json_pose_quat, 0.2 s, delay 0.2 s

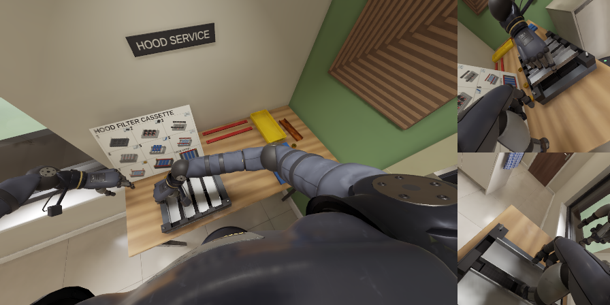R 362 163 80, 4 0 -100, -8 100 0, 25, tips 15 18 124, 14 73 126, 6 45 63, -11 43 56, -22 42 51. L 438 329 137, 0 0 -100, -7 100 0, 40, tips 15 -9 124, 15 -84 126, 6 -44 74, -10 -40 66, -21 -39 60. Base. Head -18 58. Camera 116 -21 747, 50 -16 -85, -31 -95 0
{"right": {"position": [0.362, 0.163, 0.080], "rotation": [0.018, -0.038, 0.999, 0.001], "gripper": 0.025, "thumb": [0.015, 0.018, 0.124], "index": [0.014, 0.073, 0.126], "middle": [0.006, 0.045, 0.063], "ring": [-0.011, 0.043, 0.056], "little": [-0.022, 0.042, 0.051]}, "left": {"position": [0.438, 0.329, 0.137], "rotation": [0.001, -0.037, 0.999, 0.000], "gripper": 0.040, "thumb": [0.015, -0.009, 0.124], "index": [0.015, -0.084, 0.126], "middle": [0.006, -0.044, 0.074], "ring": [-0.010, -0.040, 0.066], "little": [-0.021, -0.039, 0.060]}, "base": [0.000, 0.000, 0.000], "head": [-0.315, 1.013]}

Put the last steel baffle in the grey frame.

{"right": {"position": [0.360, 0.164, 0.073], "rotation": [0.018, -0.037, 0.999, 0.000], "gripper": 0.010, "thumb": [0.016, 0.031, 0.122], "index": [0.016, 0.060, 0.123], "middle": [0.006, 0.044, 0.063], "ring": [-0.011, 0.044, 0.055], "little": [-0.021, 0.042, 0.051]}, "left": {"gripper": 0.039, "middle": [0.006, -0.044, 0.073]}, "head": [-0.318, 1.011]}
